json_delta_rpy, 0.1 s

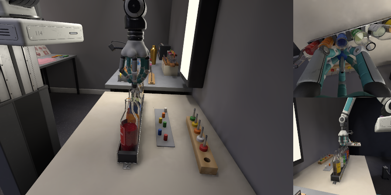R 469 54 224, 1 0 -100, 87 50 1, 20, tips 0 -20 145, 19 -7 146, 10 15 145, -10 13 146, -16 -6 146. Base. Camera 625 -525 401, -17 91 -39, 98 20 4

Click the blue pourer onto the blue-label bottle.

{"arm": {"position": {"x": 0.4, "y": -0.2, "z": 4.3}, "grip": 0.03, "middle": {"middle_x": -0.2, "middle_y": 0.9, "middle_z": 0.8}, "ring": {"ring_x": 1.2, "ring_y": -1.3, "ring_z": -1.4}}}
